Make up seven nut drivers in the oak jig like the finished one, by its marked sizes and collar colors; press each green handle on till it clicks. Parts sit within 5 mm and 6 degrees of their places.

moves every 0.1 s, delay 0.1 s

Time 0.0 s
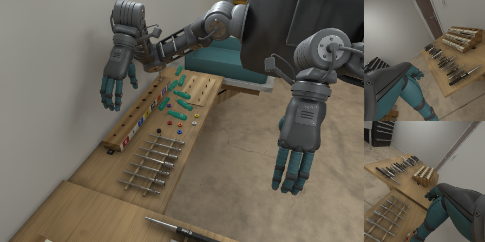C540 R458600400499600500466500406096t515488623i521606624m504606625r487607622e470614488 L551595332500600500533500594096t515512623i521394624m504394625r487393622e647565342

hold
R507500498500499499500
R517500494499497497500
R534501488497493494500
R548502482496489491500
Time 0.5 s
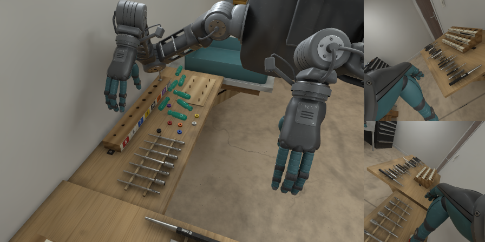C540 R464600397503600499470500405096t515488623i521606624m504606625r487607622e469615486 L551595332500600500533500594096t515512623i521394624m504394625r487393622e647565342

R558503479496485487500
R561503478496483485500
R561503478497481484500
R561503478497481483500
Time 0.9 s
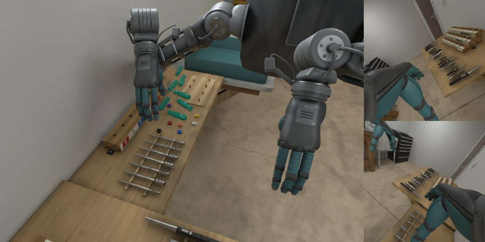C540 R489602389522598497492499400096t515488623i521606624m504606625r487607622e469616480 L551595332500600500533500594096t515512623i521394624m504394625r487393622e647565342

R560504477498481482500
R560506477500482482500
R559507477501483484500e506512465
R558508478501485486500e511515463
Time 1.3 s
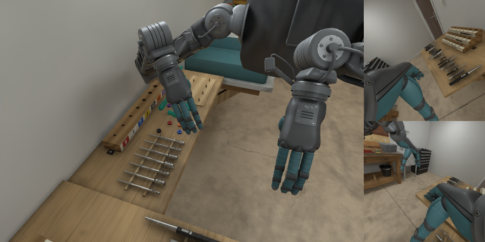C540 R510603381541591504514497401096t515488623i521606624m504606625r487607622e469618472 L551595332500600500533500594096t515512623i521394624m504394625r487393622e647565342

R549509481500489489500
R535510487500493493500
R518507493500497497500
R507503497
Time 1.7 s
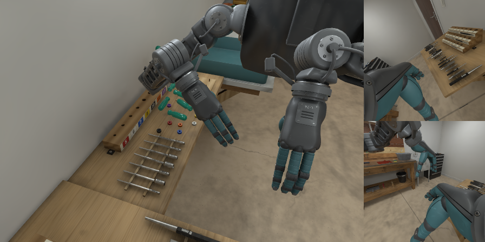C540 R529607374551585511528496404096t515488623i521606624m504606625r487607622e473623460 L551595332500600500533500594096t515512623i521394624m504394625r487393622e647565342

hold
R500500500
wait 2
R500496500e500497500 L500496500e500496500
R500490500e500490499 L500489500e500490500
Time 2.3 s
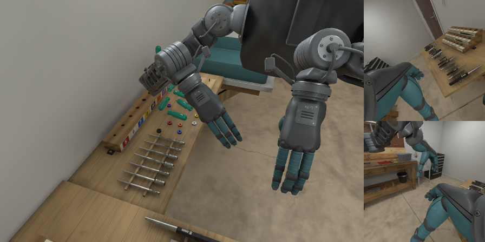C540 R529607374551585511528495404096t515488623i521606624m504606625r487607622e473623459 L551595332500600500533500594096t515512623i521394624m504394625r487393622e647565342

R500482500e500482499 L500481500e500482500
R500476500e499477498 L500476500e500478500
R500472500e499475497 L500473500e499475500
R500473500e499475497 L500473500e499475500
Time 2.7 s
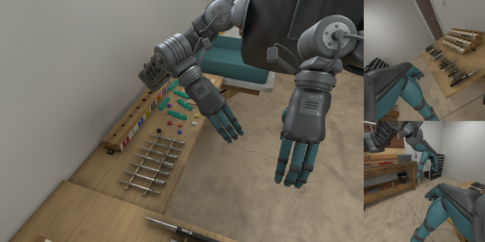C540 R529599374551585511528495404096t515488623i521606624m504606625r487607622e473615458 L551587332500600500533500594096t515512623i521394624m504394625r487393622e647557342

R500476500e500477499 L500475500e500476500
R500478500e500478500 L500478500e500478500
R500478500e500478500 L500478500e500478500
R500478500e500478500 L500478500e500478500
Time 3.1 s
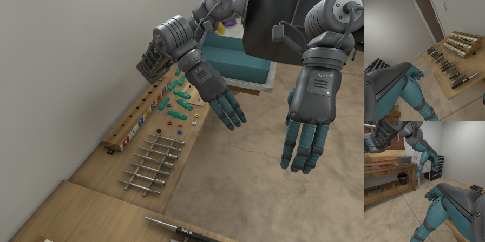C540 R529589374551585511528495404096t515488623i521606624m504606625r487607622e473606458 L551577332500600500533500594096t515512623i521394624m504394625r487393622e647547342

R500479500e500478500 L500479500e500479500
R500480500e500479501 L500480500e500479500
R500480500e500479500 L500479500e500479500
R500480500e501480500 L500480500e500479500
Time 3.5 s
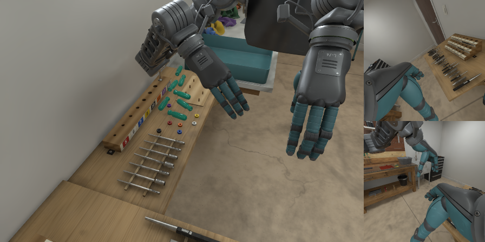C540 R529581374551585511528495404096t515488623i521606624m504606625r487607622e473597458 L551568332500600500533500594096t515512623i521394624m504394625r487393622e647539342

R500480500e501479500 L500480500e500480500
R500481500e501479502 L500482500e500480500
R499486500e502481504 L500486500e501482500
R500493500e501489503 L500493500
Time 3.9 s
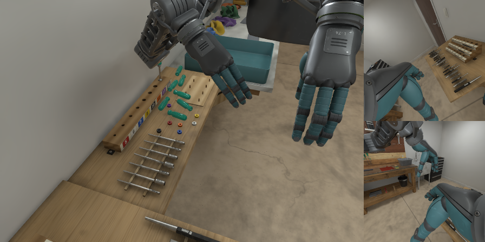C540 R529573374551585511528495404096t515488623i521606624m504606625r487607622e473589459 L551561332500600500533500594096t515512623i521394624m504394625r487393622e647531342

hold
hold
hold
hold
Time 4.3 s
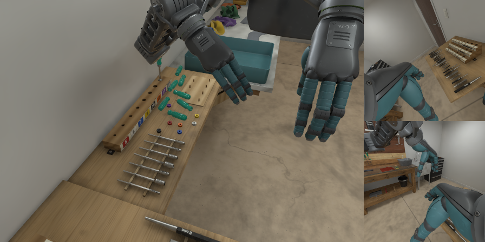C540 R529572374551585511528495404096t515488623i521606624m504606625r487607622e473589459 L551560332500600500533500594096t515512623i521394624m504394625r487393622e647530342

hold
B501500497
B502500488
B505500475
B508500460
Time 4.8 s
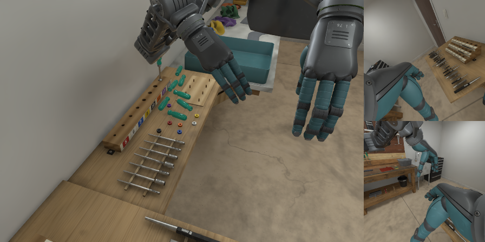C540 R528572375552585510526495403096t515488623i521606624m504606625r487607622e473589462 L548560332500600500535500594096t515512623i521394624m504394625r487393622e644530339

B512500446
B514501434
B516502426
R500500500 B516502421
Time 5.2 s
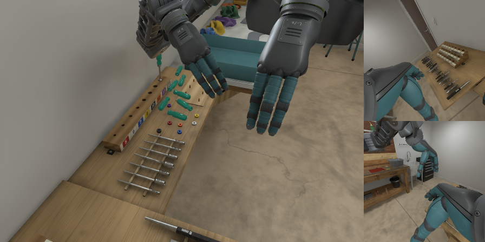C540 R517572381552585503513495401096t515488623i521606624m504606625r487607622e474589473 L532560336500600500547500589096t515512623i521394624m504394625r487393622e629530331

B517503419
B517504420
B516505424
B514505431
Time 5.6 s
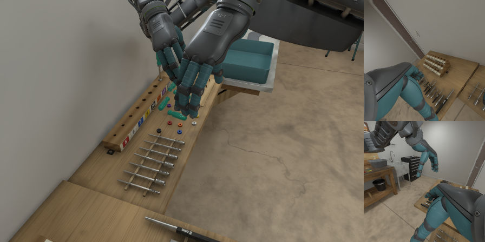C540 R501572393552585491491495401096t515488623i521606624m504606625r487607622e480589493 L506560346501600500565500576096t515512623i521394624m504394625r487393622e599530320

B511505440
B508505452
B506504466
B504502481
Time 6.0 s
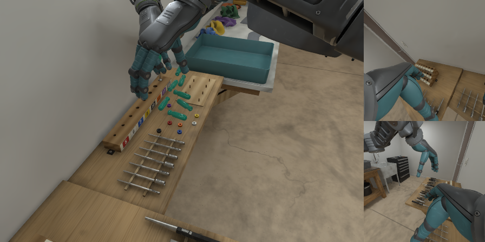C540 R492572405549585482473495404096t515488623i521606624m504606625r487607622e490589507 L488560358500600500578500563096t515512623i521394624m504394625r487393622e574530315

hold
hold
hold
hold
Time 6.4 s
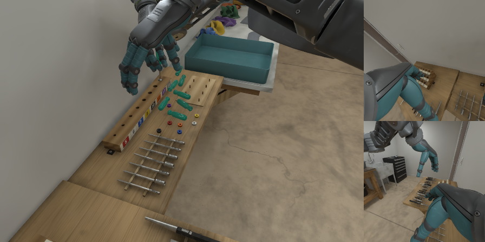C540 R491572406549585481471495405096t515488623i521606624m504606625r487607622e490589508 L486560359500600500579500561096t515512623i521394624m504394625r487393622e572530314

hold
Rm500499500
Ri498500500m500485500r500492501
Ri496500500m500453485r500462496
Ri495500500m501444465r502437471
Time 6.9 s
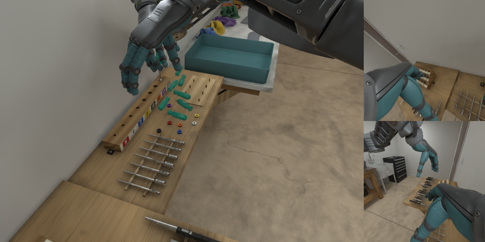C540 R491572406549585481471495404096t515488623i520606624m504597625r487602622e490589508 L486560359500600500579500561096t515512623i521394624m504394625r487393622e572530314

Rm502457453r502445450
Ri498500500m502481463r503471453
Rr501495471
Rr500500490
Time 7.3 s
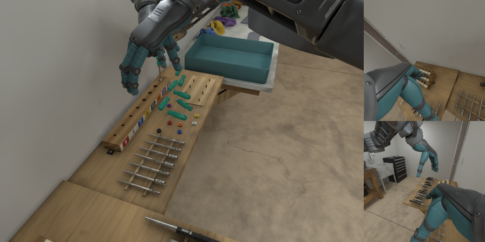C540 R491572406549585481471495405072t515488623i516604624m506544578r490539573e490589508 L486560359500600500579500561096t515512623i521394624m504394625r487393622e572530314

Rr500501495
R499503499t500511501i499489501
R497509499
R494515498t500513501i500487501
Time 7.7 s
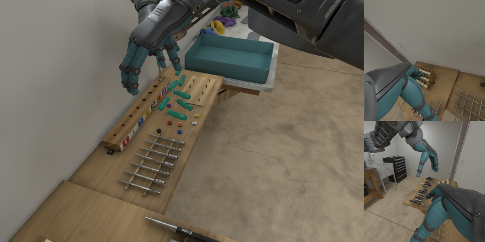C540 R490573406549585481471495405063t515493624i515599625m506543575r490540566e491589508 L486560359500600500579500561096t515512623i521394624m504394625r487393622e572530314

R493519498t500510497i500487490
R491523496t500512490i500487486
R489529495t501513483i501489483
R487534495t501509485i502491490
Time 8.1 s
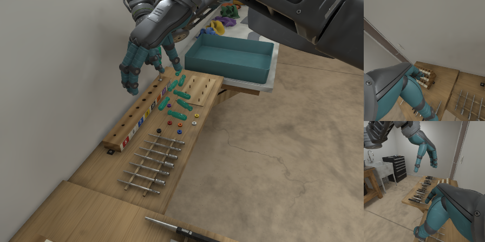C540 R487581405549585481471496404038t515509619i515581614m506543575r490540566e494591510 L486560359500600500579500561096t515512623i521394624m504394625r487393622e572530314

R486536495t501511491i502490496
R487536495500501501500t500511497i501490500
R487536495t501510499i501488500
R487535495501501503500t501509499i501495500
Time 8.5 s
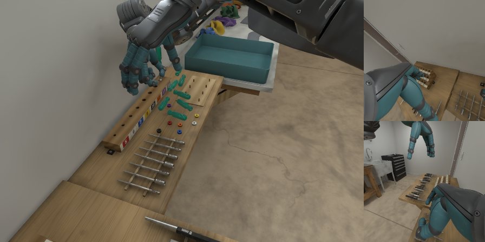C540 R482595403549585481470495405019t517522607i517569608m506543575r490540566e498594511 L486560359500600500579500561096t515512623i521394624m504394625r487393622e572530314

R487535495502500504500i501495500
R487535494502501506500t500504500i500497500
R487535494502501507500t499499500i500496499
R488535495503501508500t500506496i502488494m500500498r500500498
